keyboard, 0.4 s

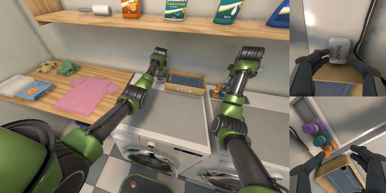R 518 444 514, 0 100 0, -66 0 -75, 62, tips 0 -40 145, 12 39 146, -12 39 146. L 130 526 722, 7 100 -1, 23 0 97, 40, tips 0 29 146, 12 -28 147, -12 -28 147. Base. Camera 583, 0 73 69, 100 0 0

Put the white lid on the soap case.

L> a1 f1 l4 z12 thumb 0 5 0 index 0 -5 0 middle 0 -5 0
